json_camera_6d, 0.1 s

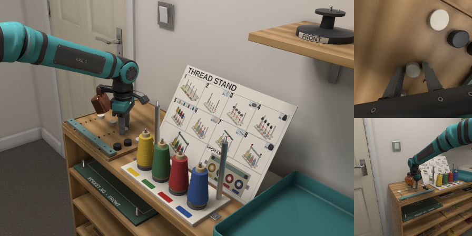R -193 38 1285, -5 89 45, -19 44 -88, 38. Camera 648, 4 -89 -46
{"arm": {"position": [-0.193, 0.038, 1.285], "rotation": [0.981, 0.127, -0.150, -0.191, 0.439, -0.878], "gripper": 0.038}}

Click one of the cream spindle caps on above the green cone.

{"arm": {"position": [-0.193, 0.038, 1.285], "rotation": [0.981, 0.127, -0.150, -0.191, 0.439, -0.878], "gripper": 0.016}}
